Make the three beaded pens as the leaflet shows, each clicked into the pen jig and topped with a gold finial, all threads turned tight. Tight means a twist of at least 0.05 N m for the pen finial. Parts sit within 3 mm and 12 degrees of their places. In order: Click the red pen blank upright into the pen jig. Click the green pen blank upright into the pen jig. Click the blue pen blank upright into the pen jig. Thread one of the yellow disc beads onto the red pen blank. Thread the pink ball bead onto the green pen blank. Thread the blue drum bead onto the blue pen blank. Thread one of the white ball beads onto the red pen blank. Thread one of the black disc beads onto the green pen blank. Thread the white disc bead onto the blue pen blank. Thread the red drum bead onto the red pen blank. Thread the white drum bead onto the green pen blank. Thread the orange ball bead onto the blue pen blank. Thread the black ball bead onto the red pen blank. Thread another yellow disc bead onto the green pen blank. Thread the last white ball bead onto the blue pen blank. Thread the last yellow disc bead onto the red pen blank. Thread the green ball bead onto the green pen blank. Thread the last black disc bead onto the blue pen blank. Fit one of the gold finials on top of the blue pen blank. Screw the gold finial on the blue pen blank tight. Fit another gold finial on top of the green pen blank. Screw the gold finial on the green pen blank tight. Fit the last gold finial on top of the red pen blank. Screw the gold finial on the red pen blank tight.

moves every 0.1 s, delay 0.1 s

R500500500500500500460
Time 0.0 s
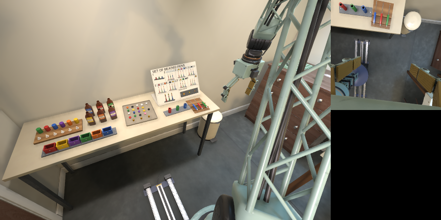C542 R610639429500600500592500538176e579473349

R498502503500500500460
R494505508499500500460
R487510518497499500460
R480516528496499500460
R475521536495499500460
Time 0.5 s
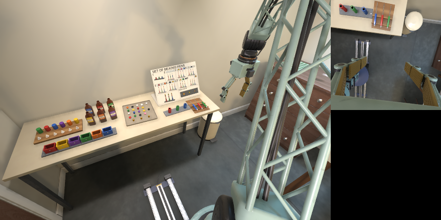C542 R606642435500600497592501539137e578476353

R471523541495499500460
R470524543496499499460
R469524542496499499460
R469525542497499498460
R470525542498500498460
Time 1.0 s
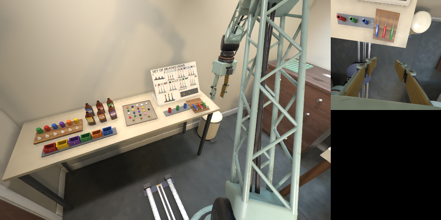C542 R591654456501599486592504540065e571494375

R469524542499500498470
R469524542499500498500
R470527541499501497500
R471530540499501497500
R477532532499502497500
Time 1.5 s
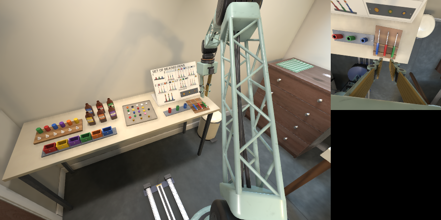C542 R574667479506598480592502539028e560518395

R484533522499502497500
R492529512499502498500
R497521506500502499500
R501510502
R501503500
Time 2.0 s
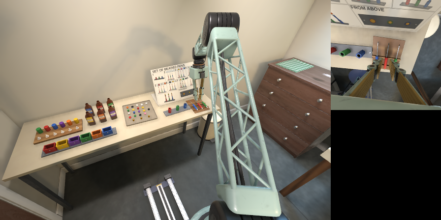C542 R568682487509596475594500535028e553539407

R500500499501500500500
R500500500
hold
R501503500
R501508498
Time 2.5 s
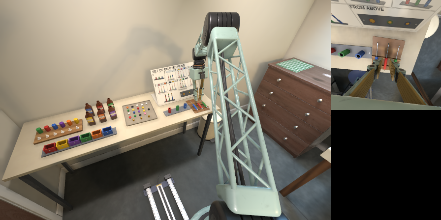C542 R568682487509597476594500535028e554539407

R502516497
R502521496
R502520495
R501515496
R501508498
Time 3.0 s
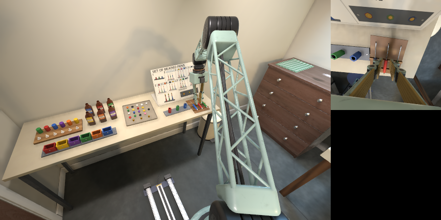C542 R569691485509596475594500535028e554543408

hold
hold
R500499500500500500472
hold
hold
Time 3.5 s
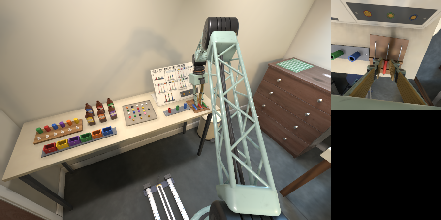C542 R569692485509597475594500535023e554543409

hold
hold
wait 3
R499494500
R497486499501499500500
R491477496506496498500
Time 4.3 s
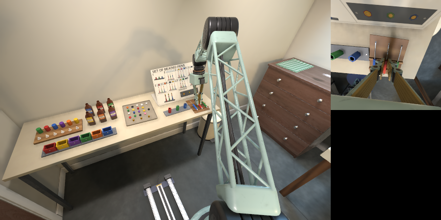C542 R569691485509597475594500535012e554543408

R485474493511492495500
R479473490515488494500
R476477488517486494500
R474478486518485497500
R473476486519484500500
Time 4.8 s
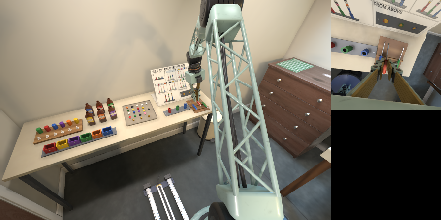C542 R561679481519598499586484548012e545516395

R472476485520484504500
R472477485519484508500
R475482486515487510500
R484489490509491508500
R492497494505495506500
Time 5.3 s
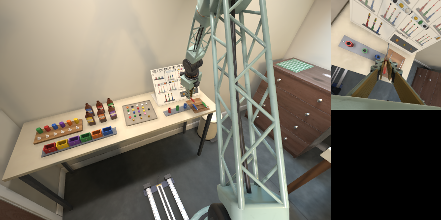C542 R546667474507592538572469562012e541492376

R496500496504497504500
R495498497505497504500
R491498494504496505500
R490498495504496505500
R490500492504496505500
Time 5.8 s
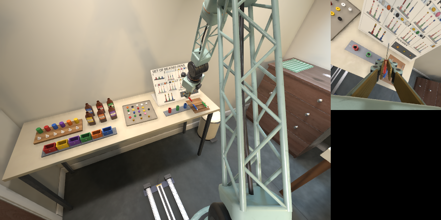C542 R542664472497588547570468564012e544488372

R488498494507494508500
R482496491511491514500
R475497488513489521500
R473499487513489525500
R473503488511488527500
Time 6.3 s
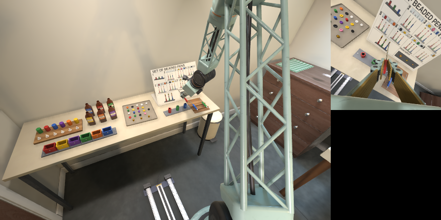C542 R534663468477578558568470567012e551488373

R473504489510488528500
R474505490509489529500
R475507490508489530500
R478507491508489528500
R483508494507491524500
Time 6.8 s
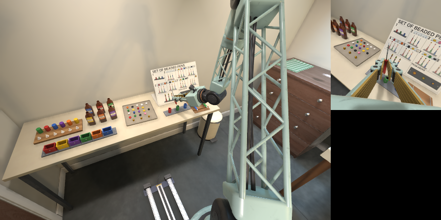C542 R519665462438548561565489575012e568508387

R489509496505493518500
R493511497503496511500
R497510499
R499506500
hold
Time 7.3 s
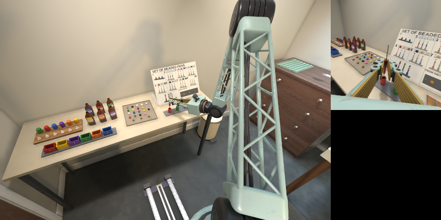C542 R513669459422526557559500581012e576530399

hold
hold
R501505500500499499500
R501509500
R501512501500499500500
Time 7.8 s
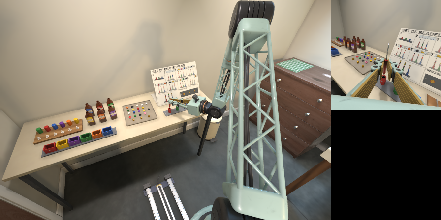C542 R513670459422526557559500581012e576530400

R501511501
R501512500
R500514499
R499516500
R500517500
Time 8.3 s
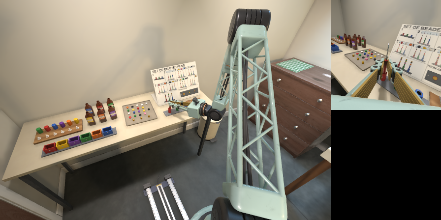C542 R513677459421526556558500582012e578537402

R500513500
R500510500
R500508500
R500508500
R500508500
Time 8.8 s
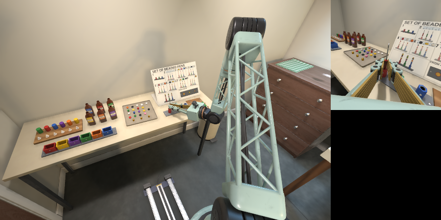C542 R513682459421525556558500581012e578543405

hold
R500504500
R500502500498500498515
hold
hold
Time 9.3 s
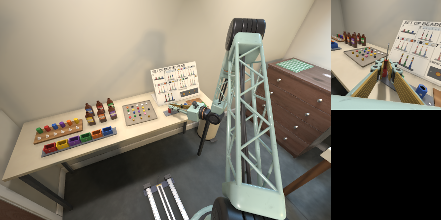C542 R513682459421525556558500581012e578544405

R500501500
hold
hold
hold
hold
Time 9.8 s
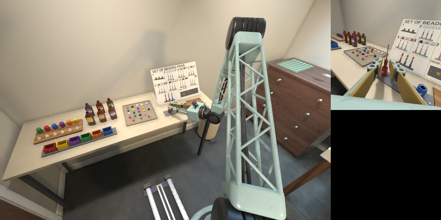C542 R513683459421526556558500581028e578543405

R505498497
R510495493
R518491491500501498500
R522490492499501494500
R522489498496503487500
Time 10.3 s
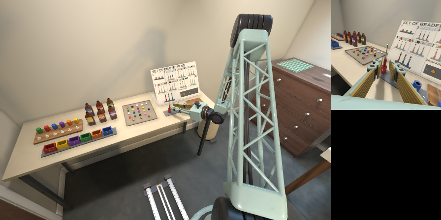C542 R519681456423528557559499581028e582540403

R520491505494505480500
R518491509493506476500
R521492512493506474500
R522492513492507473500
R522492514490508472500
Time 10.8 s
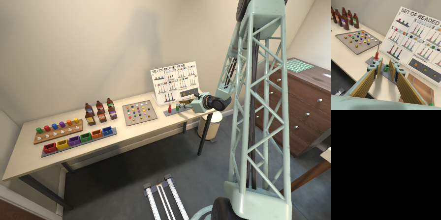C542 R529676459440554559563486577028e575514390

R522493515489509472500
R522494515488509473500
R523496516487510474500
R523496517487512476500
R516497513489510482500
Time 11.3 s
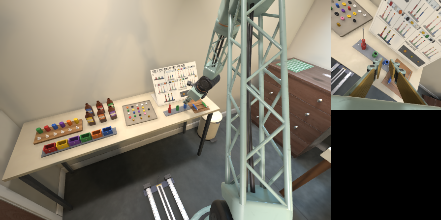C542 R543674468481584550563471572028e556495378

R510498509492508488500
R511496511495506491500
R512496512496505493500
R510497511495505495500
R507497510495505495500
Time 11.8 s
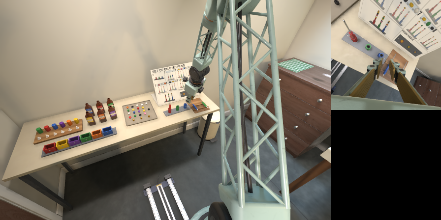C542 R548674471501591541565469569028e547494378

R507498509495504495500
R516501513492507494500
R525504518487513492500
R530507522483517492500
R532509522482518494500
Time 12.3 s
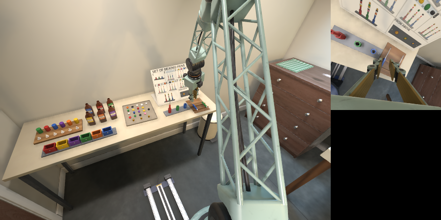C542 R557675478515596522573474563028e544500383

R533511521483517497500
R531512520484516500500
R529511518485515502500
R527511516487514503500
R522510513490511504500
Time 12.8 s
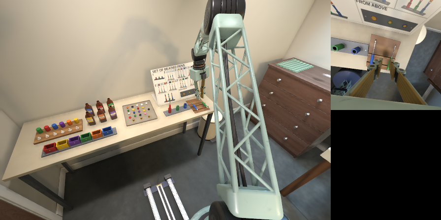C542 R573679488516598485589492544028e552527401

R516507508494507504500
R510505505497504502500
hold
R501502501500501500500
hold
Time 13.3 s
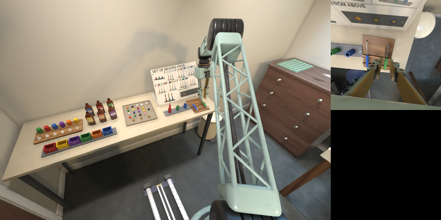C542 R578682491509596475593500536028e560544408

hold
hold
R501505499
R502512498
R502519496
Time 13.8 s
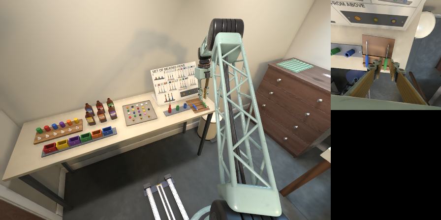C542 R579683491509597475594500535028e560545409

R502522495
R502518496
R501512497
R500505499
hold
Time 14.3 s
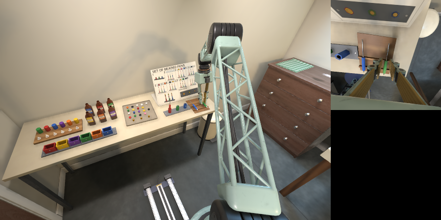C542 R580692489509596475594501535028e561548410

hold
R500499500501500500472
hold
hold
hold
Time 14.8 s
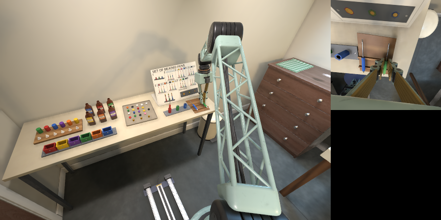C542 R580692489509597476594500535013e561548410

hold
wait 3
R500495500
R498488499500500499500
R493479497504497497500
R488475495508493494500
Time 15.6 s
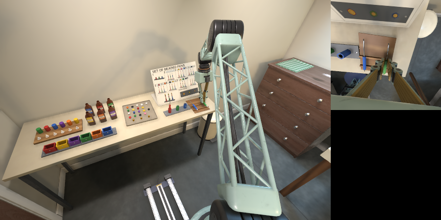C542 R579689488510597477593499536012e560546409

R483474492512490493500
R480478491515488493500
R478479489517486495500
R477477488519485497500
R476477487520485501500
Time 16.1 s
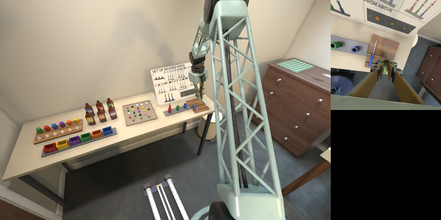C542 R569677484522597507583477552012e549517395

R475476486519484505500
R475479486518485509500
R478483488516487511500
R482487490514488512500
R484493489512490513500
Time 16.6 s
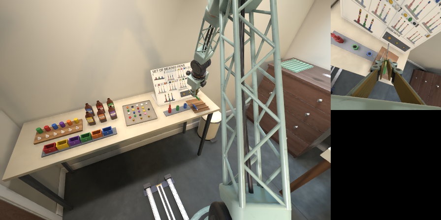C542 R556665478506590544570465562012e548492377

R481500485511492514500
R482498491511492515500
R482499490511490519500
R481500492511489523500
R481502493511489525500
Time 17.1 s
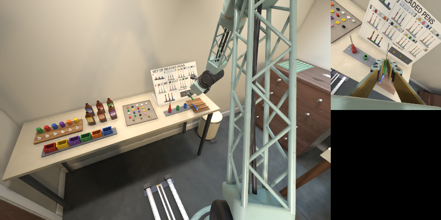C542 R546663472477577560569470566012e558490373

R481504493510489526500
R482506494509489526500
R482507494508489527500
R482508495508489526500
R485508496507490525500
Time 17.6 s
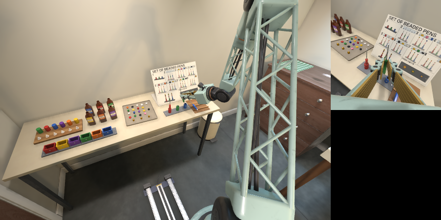C542 R534664468439549562566489574012e576506384

R490509498506492521500
R495511500505494515500
R498512501504497508500
R500511502502499503500
R501508501
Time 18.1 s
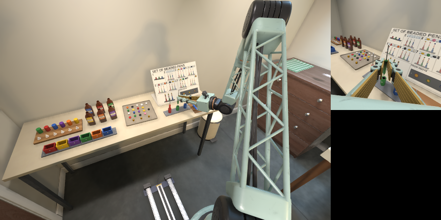C542 R529668466422526557559500581012e588529396

R501503501
hold
hold
hold
R501505501500499500500
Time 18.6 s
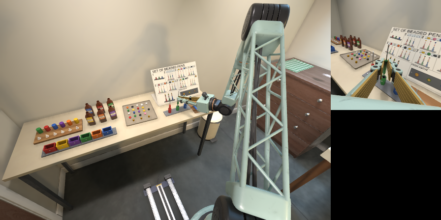C542 R529670466422526557559500581012e588532397

R501509501500498500500
R501511501
R501511500
R501512500
R500514500
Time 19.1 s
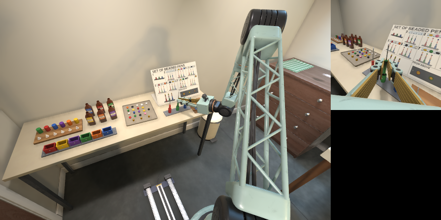C542 R529674466421526556558500582012e589536399

R500516500
R500516500
R500513500
R500510500
R500508500
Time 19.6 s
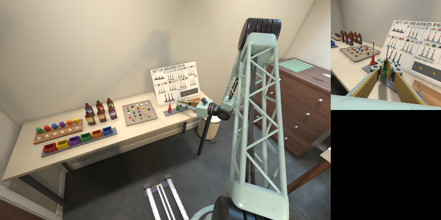C542 R529681466421525556558500582012e590543402

R500508500
R500508500
hold
R500505500
R500502500498500498515
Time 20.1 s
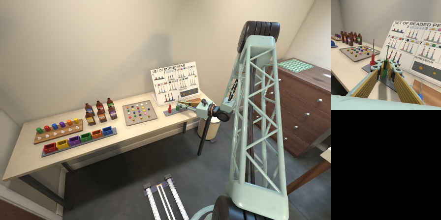C542 R529682467421524556558500582012e591546403

hold
hold
hold
hold
hold
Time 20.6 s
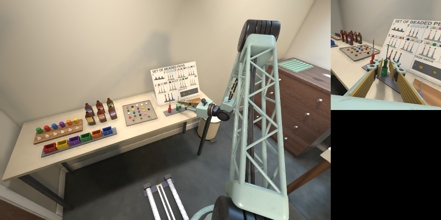C542 R529683466421526556558500582028e591545402

R504497497
R510495494
R517491491499501498500
R520490492498502495500
R515489496496504488500
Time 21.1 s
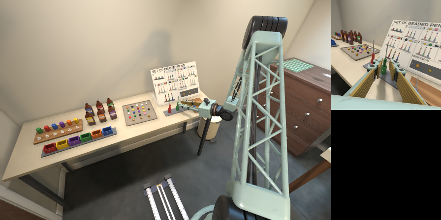C542 R535680463422528557559499581028e593541400

R510491501493506481500
R506491503492507477500
R507492506491508475500
R507493507490508473500
R506492507489508473500
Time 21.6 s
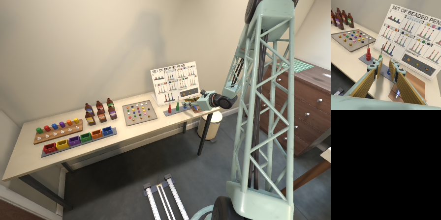C542 R540676465444557560565487574028e583516389

R505493507489508473500
R504495507488508474500
R505497508486510475500
R505498509486511477500
R502498507489509483500
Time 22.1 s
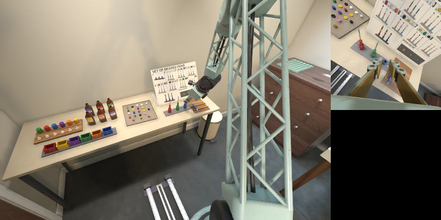C542 R543674468481585550567474570028e557495379

R501499505493506489500
R505498507495505492500
R505497508496505493500
R502498506495504494500
R501499505495504495500
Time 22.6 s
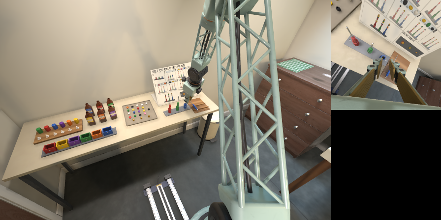C542 R545674470500591541569470566028e545494378

R503499507494504495500
R507501510490508493500
R509504512485513491500
R512507515482516492500
R514509515481517494500
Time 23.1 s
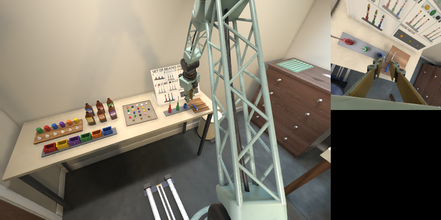C542 R548675474515597521575475561028e539499382

R516511515481518498500
R516513515482517501500
R516512513484515503500
R514511510487512504500
R511508508492508504500
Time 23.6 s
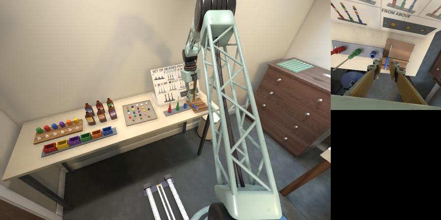C542 R555680481514598483591494542028e542524400

R508506505495505503500
R505503502498503501500
hold
hold
hold
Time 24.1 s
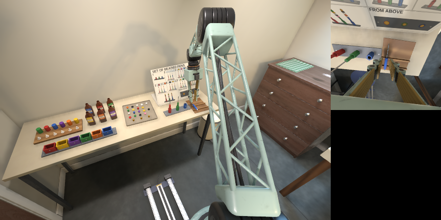C542 R557682483509596475593500536028e547535406

hold
hold
R501500501
hold
R501501500
hold
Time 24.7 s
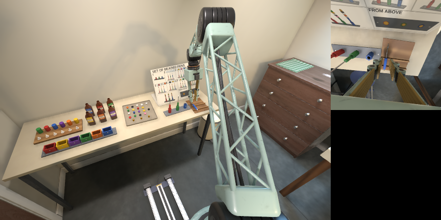C542 R558682483509597476593500536028e547535405

hold
R501505499
R501511498
R501519496
R502522495
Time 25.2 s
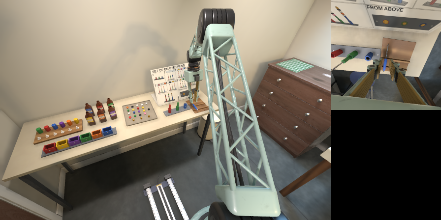C542 R558685483509597476593500536028e548536406

R502519495
R501512497
R500504499
hold
hold
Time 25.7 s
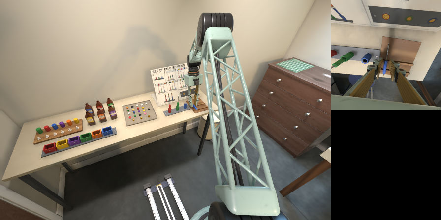C542 R559692481509596476593500536028e548540407

R500499500500500500472
R500500500
hold
hold
hold
hold
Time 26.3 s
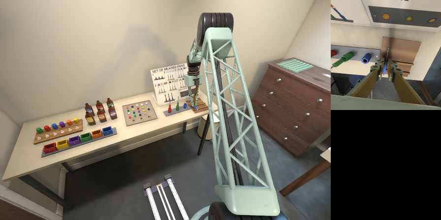C542 R559692481509597476593500536013e548540407

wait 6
R499493500
R499486499501500500500
R497479498505497497500
R495478497510493495500
R493478496516488493500
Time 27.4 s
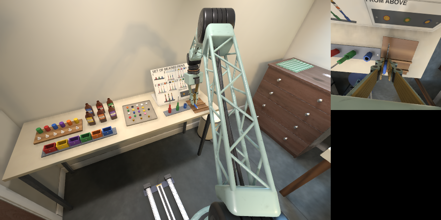C542 R558687481511597479593498537012e547534405

R494480495520486493500
R494481494522485496500
R493480493522485500500
R494480493521485505500
R494480493519485509500
